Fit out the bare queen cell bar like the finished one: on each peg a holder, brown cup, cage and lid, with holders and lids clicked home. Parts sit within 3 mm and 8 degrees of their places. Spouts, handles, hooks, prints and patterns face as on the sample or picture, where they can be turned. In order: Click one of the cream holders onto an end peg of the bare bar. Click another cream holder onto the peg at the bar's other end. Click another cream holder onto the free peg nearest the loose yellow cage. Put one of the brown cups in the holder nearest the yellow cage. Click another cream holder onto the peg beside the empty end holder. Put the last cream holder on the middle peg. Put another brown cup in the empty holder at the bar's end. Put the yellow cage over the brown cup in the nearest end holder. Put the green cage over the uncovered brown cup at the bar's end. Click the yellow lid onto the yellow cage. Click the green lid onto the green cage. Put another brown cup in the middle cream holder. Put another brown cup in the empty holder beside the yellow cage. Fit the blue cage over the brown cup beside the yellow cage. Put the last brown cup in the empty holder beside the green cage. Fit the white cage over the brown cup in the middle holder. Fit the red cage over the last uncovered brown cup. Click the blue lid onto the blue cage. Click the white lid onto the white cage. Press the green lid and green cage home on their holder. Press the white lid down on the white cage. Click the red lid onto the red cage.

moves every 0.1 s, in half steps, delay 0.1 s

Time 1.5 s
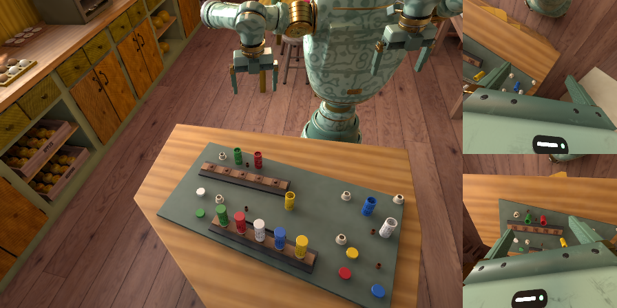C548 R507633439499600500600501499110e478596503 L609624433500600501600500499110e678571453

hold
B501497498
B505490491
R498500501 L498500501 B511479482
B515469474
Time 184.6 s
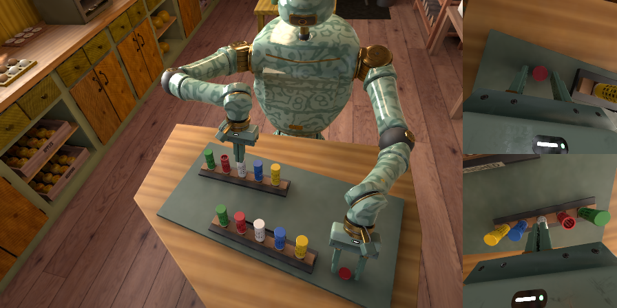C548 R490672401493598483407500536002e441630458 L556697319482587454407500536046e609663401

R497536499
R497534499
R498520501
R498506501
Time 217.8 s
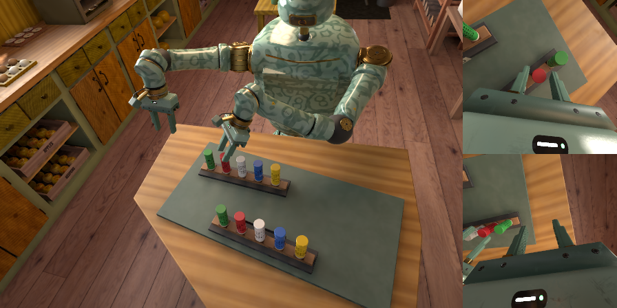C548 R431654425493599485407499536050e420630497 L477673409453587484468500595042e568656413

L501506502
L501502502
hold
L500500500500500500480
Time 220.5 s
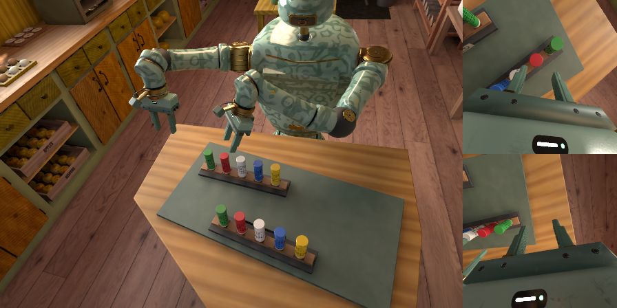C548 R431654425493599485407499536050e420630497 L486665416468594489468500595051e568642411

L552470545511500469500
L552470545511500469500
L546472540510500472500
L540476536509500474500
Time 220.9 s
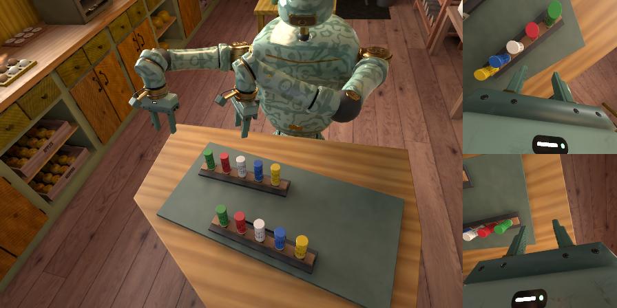C548 R431654425493599485407499536050e420630497 L495660424486599495467500595051e569631412

L529480525507500481500
L517484516505500488500
L509490508
hold
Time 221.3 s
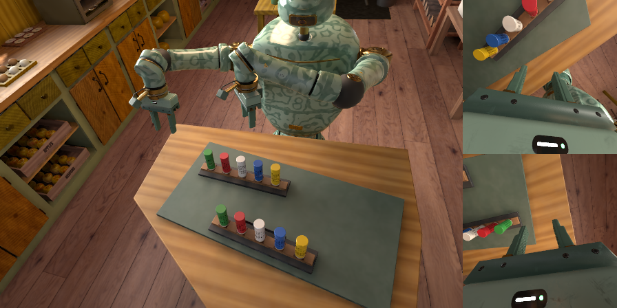C548 R431654425493599485407499536050e420630497 L501655430501600500467500595051e569621415

hold
hold
hold
hold
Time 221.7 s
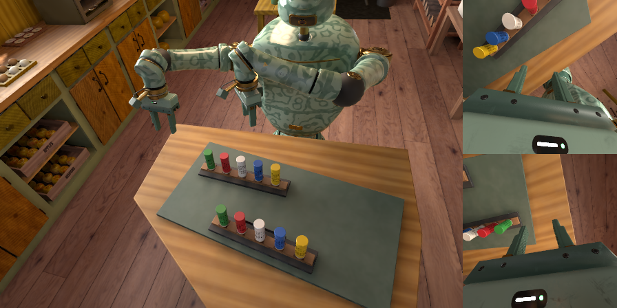C548 R431654425493599485407499536050e420630497 L501655430501600500467500595051e569620415

hold
hold
hold
hold
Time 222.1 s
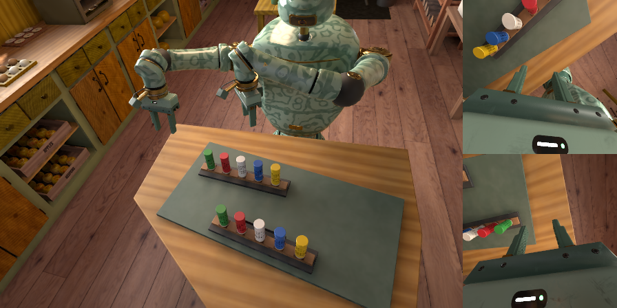C548 R431654425493599485407499536050e420630497 L501655430501600500467500595051e569621415

done
